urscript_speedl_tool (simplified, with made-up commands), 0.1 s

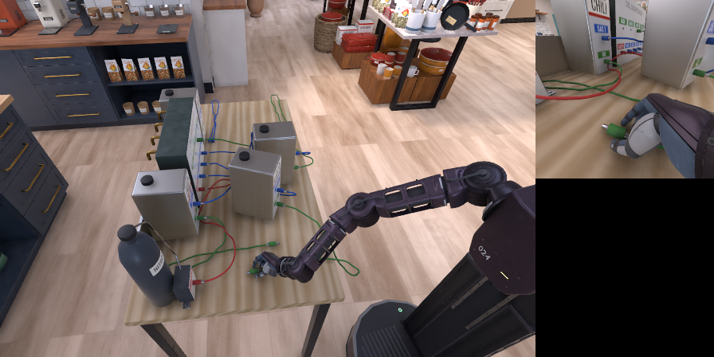R -45 957 489, -62 77 -15, -27 -2 96, 15, tips 13 20 104, 13 59 106, 5 37 62, -9 33 55, -18 33 50. Base. Camera 1830, 0 71 70, 100 0 0

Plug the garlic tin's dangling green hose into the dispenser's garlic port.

speedl(in_tool([-0.009, -0.006, 0.003, 0.00, 0.00, 0.00]), a=5)
rq_move(207)
set_thumb([0.000, 0.000, 0.000])
set_index([0.000, 0.000, 0.000])
set_middle([0.000, 0.000, 0.000])
set_ring([0.000, 0.000, 0.000])
set_little([0.000, 0.000, 0.000])
set_base([0.000, 0.000, 0.00])
